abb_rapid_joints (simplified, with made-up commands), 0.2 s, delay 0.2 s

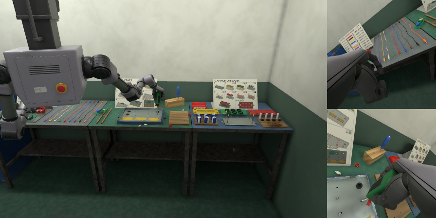R joints 37 27 53 -2 -65 47, 599 -606 965, 3 4 -100, 54 -84 -1, 35, tips 16 20 124, 23 71 126, 5 71 125, -13 69 121, -32 65 109. L joints 2 12 125 10 -89 6, 459 309 1007, 0 0 -100, -100 0 0, 6, tips 16 -31 108, 22 -61 109, 5 -43 74, -11 -40 66, -27 -38 60. Torso joints 552. Base. Camera -1062 -329 1599, 90 -18 -40, -20 -98 -1
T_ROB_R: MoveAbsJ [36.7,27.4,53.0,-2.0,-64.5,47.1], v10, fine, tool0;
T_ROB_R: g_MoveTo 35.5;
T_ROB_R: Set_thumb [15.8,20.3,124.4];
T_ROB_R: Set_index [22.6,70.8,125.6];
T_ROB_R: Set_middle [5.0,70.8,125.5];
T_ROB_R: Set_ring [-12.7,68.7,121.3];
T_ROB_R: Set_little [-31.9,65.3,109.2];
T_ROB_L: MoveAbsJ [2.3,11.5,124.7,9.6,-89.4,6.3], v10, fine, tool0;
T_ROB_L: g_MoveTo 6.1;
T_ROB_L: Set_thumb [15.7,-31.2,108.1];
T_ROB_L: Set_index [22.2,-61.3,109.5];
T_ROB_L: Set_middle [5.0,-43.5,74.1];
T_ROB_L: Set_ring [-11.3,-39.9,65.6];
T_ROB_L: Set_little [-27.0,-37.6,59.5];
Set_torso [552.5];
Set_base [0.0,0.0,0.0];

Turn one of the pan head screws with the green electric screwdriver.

T_ROB_R: MoveAbsJ [36.9,27.3,52.2,-2.2,-64.0,47.1], v20, fine, tool0;
T_ROB_R: g_MoveTo 20.5;
T_ROB_R: Set_thumb [21.2,65.3,105.4];
T_ROB_R: Set_index [20.6,44.8,116.5];
T_ROB_R: Set_middle [5.0,55.9,120.5];
T_ROB_R: Set_ring [-12.7,62.9,119.6];
T_ROB_R: Set_little [-32.1,65.2,109.2];
T_ROB_L: g_MoveTo 6.0;
T_ROB_L: Set_thumb [15.8,-31.9,108.1];
T_ROB_L: Set_index [22.2,-60.5,109.4];
T_ROB_L: Set_middle [5.0,-43.4,73.9];
T_ROB_L: Set_ring [-11.3,-39.9,65.7];
T_ROB_L: Set_little [-27.3,-37.3,58.9];
Set_base [0.0,-0.1,0.0];
